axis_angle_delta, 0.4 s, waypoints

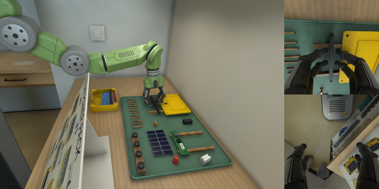R 378 -90 962, 0 0 -100, 0 100 0, 126, tips 18 -74 147, 18 74 147, -18 74 147, -18 -74 147. L 373 653 828, 8 9 -99, 65 75 12, 18, tips 19 17 146, 18 -17 147, -18 -17 147, -18 17 146. Base. Camera 726 86 1237, -53 69 -49, 78 63 5

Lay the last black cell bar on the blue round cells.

right position: 0.0 0.0 0.0
left position: 0.0 0.0 -0.1; rotation: -0.69 0.72 0.01 0.1; gripper: 1.2; thumb: 0.0 -0.3 0.0; index: 0.0 0.4 0.0; middle: 0.0 0.4 0.0; ring: 0.0 -0.3 0.0
base: 0.0 0.0 0.0
